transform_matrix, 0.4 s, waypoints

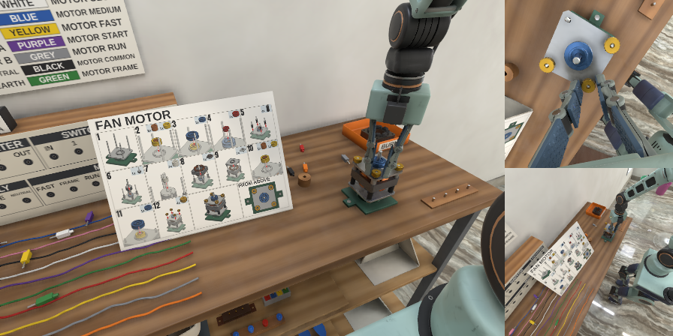R 375 -161 133, 0 0 -100, -72 -70 0, 23. Base. Camera 16 244 489, 77 -24 -59, -33 -94 -6
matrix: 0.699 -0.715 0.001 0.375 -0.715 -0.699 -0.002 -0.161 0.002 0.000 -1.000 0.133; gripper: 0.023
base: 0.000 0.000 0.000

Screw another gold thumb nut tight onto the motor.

matrix: 0.762 -0.648 0.004 0.375 -0.648 -0.762 -0.003 -0.161 0.005 0.000 -1.000 0.130; gripper: 0.009
